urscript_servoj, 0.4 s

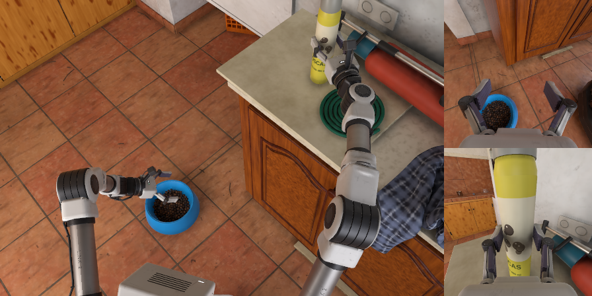R joints 155 18 67 82 -23 80, 773 -357 954, 96 27 0, 27 -96 0, 54. L joints 118 10 95 84 -52 27, 624 142 390, 29 -79 -54, -94 -34 -1, 96. Torso joints 127. Camera -119 -188 1807, 54 9 -84, 5 -100 -8
servoj([2.7020, 0.3215, 1.1738, 1.4318, -0.3960, 1.4030]) # right
rq_move(110) # right
servoj([2.0628, 0.1763, 1.6659, 1.4685, -0.9011, 0.4628]) # left
rq_move(0) # left
set_torso([0.127])

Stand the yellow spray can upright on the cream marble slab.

servoj([2.7025, 0.3219, 1.1745, 1.4296, -0.3955, 1.4052]) # right
rq_move(4) # right
